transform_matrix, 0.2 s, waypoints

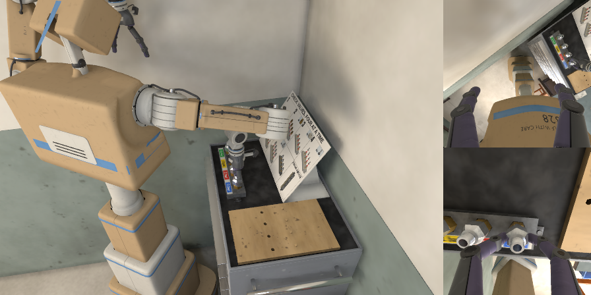R 251 -375 62, 0 1 -100, -82 -57 0, 29, tips 0 -23 145, 0 23 146. L 296 60 535, 0 0 -100, 0 -100 0, 126, tips 0 75 146, 0 -74 147. Base. Camera -552 -729 941, 69 36 -63, 42 -91 -6
right matrix: 0.565 -0.825 0.000 0.251 -0.825 -0.565 0.006 -0.375 -0.005 -0.003 -1.000 0.062; gripper: 0.029; thumb: 0.000 -0.023 0.145; index: 0.000 0.023 0.146
left matrix: 1.000 0.000 -0.002 0.296 0.000 -1.000 0.001 0.060 -0.002 -0.001 -1.000 0.535; gripper: 0.126; thumb: 0.000 0.075 0.146; index: 0.000 -0.074 0.147
base: 0.000 0.000 0.000

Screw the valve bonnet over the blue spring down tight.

right matrix: 0.103 -0.995 -0.002 0.251 -0.995 -0.103 -0.001 -0.375 0.001 0.002 -1.000 0.064; gripper: 0.015; thumb: 0.000 0.005 0.132; index: 0.000 -0.018 0.125
left matrix: 1.000 0.000 -0.001 0.296 0.000 -1.000 0.000 0.060 -0.001 0.000 -1.000 0.535
base: 0.000 0.000 0.001
